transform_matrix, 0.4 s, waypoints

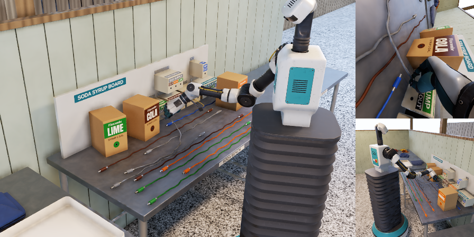R 609 -395 61, 55 -31 -78, 50 87 1, 0, tips 17 36 123, 17 54 124, 7 45 63, -10 43 56, -22 42 51. Base. Camera 210 1594 1053, 15 -88 -44, -98 -17 1
matrix: -0.674 0.498 0.546 0.609 0.391 0.867 -0.308 -0.395 -0.627 0.005 -0.779 0.061; gripper: 0.000; thumb: 0.017 0.036 0.123; index: 0.017 0.054 0.124; middle: 0.007 0.045 0.063; ring: -0.010 0.043 0.056; little: -0.022 0.042 0.051
base: 0.000 0.000 0.000

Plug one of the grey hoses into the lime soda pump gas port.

matrix: -0.667 0.499 0.552 0.621 0.389 0.866 -0.313 -0.402 -0.635 0.006 -0.772 0.065; thumb: 0.016 0.046 0.120; index: 0.018 0.045 0.121; little: -0.021 0.042 0.051
